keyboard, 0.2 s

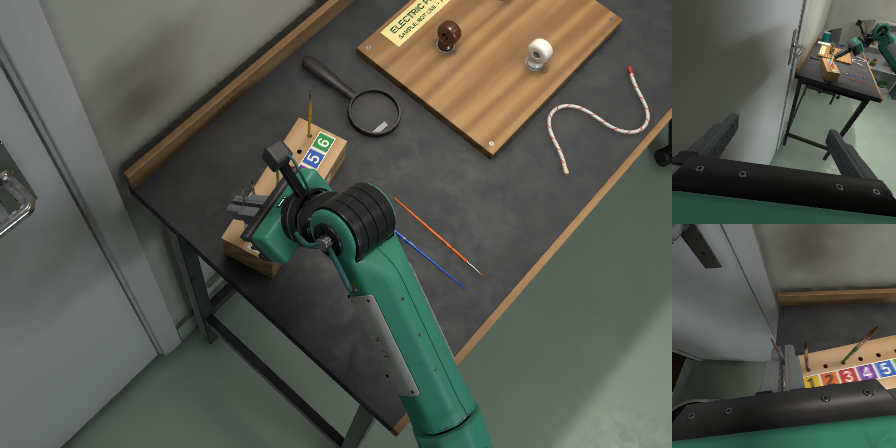R -64 936 433, -63 67 38, 52 0 86, 4. L -606 830 -37, 42 35 84, 89 3 -46, 110. Camera 1083, 6 91 40, 100 -6 0

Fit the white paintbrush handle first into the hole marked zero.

R> f17 x4
